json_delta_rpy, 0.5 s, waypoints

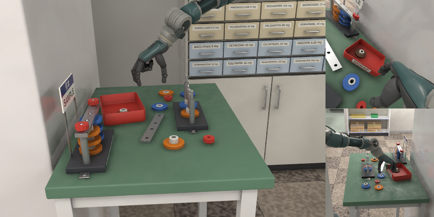R 628 -149 81, -1 -1 -100, 95 31 -1, 72, tips 15 3 124, 24 90 125, 6 91 125, -10 40 65, -22 38 59. Camera 452 920 406, 12 -92 -37, -99 -12 -3

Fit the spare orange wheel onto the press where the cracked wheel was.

{"arm": {"position": {"x": -40.2, "y": -77.4, "z": -45.4}, "rotation": {"roll": 0.6, "pitch": 0.5, "yaw": 18.6}, "grip": 0.76, "thumb": {"thumb_x": 0.1, "thumb_y": -0.7, "thumb_z": 0.0}, "index": {"index_x": 0.0, "index_y": 0.9, "index_z": 0.0}, "middle": {"middle_x": -0.1, "middle_y": 0.9, "middle_z": 0.0}, "ring": {"ring_x": 0.0, "ring_y": 0.1, "ring_z": 0.5}, "little": {"little_x": 0.0, "little_y": 1.0, "little_z": 0.9}}}
